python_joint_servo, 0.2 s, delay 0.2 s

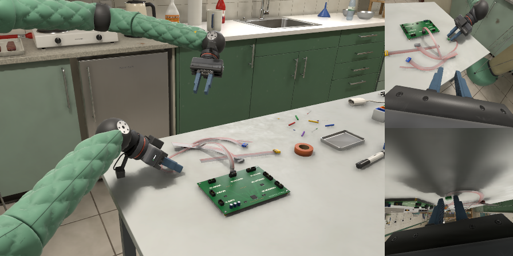R joints 55 27 -80 112 -164 63 47, 747 113 20, 68 39 -62, -60 78 -17, 23. L joints 73 63 -80 85 -45 78 -89, 792 410 147, -14 -78 -61, -98 18 0, 28. Torso joints 665. Camera 882 -697 536, -10 90 -43, 99 11 1
right.servo_j([0.960, 0.474, -1.396, 1.947, -2.869, 1.107, 0.826])
right.gripper.move(0.023)
left.servo_j([1.278, 1.108, -1.400, 1.476, -0.781, 1.356, -1.545])
left.gripper.move(0.028)
torso.move(0.665)

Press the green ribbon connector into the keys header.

right.servo_j([0.963, 0.474, -1.393, 1.949, -2.864, 1.110, 0.824])
right.gripper.move(0.000)
